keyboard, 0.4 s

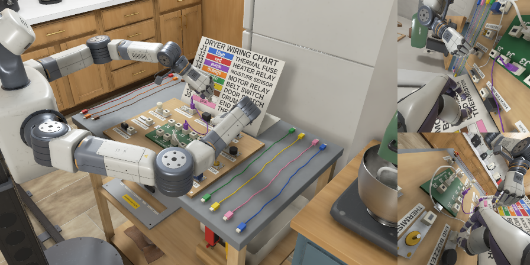R 78 734 1015, 13 97 21, -66 -8 75, 3, tips 14 34 124, 16 60 126, 6 45 63, -10 43 56, -22 42 51. L 18 666 1196, 36 87 35, -70 0 71, 10, tips 15 -29 124, 16 -65 125, 6 -44 74, -10 -40 66, -22 -39 60. Base. Camera 789, -1 57 82, 100 2 0

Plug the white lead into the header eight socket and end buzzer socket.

R> d1 f2 j1 x3 thumb 3 14 -9 index 4 -14 -10
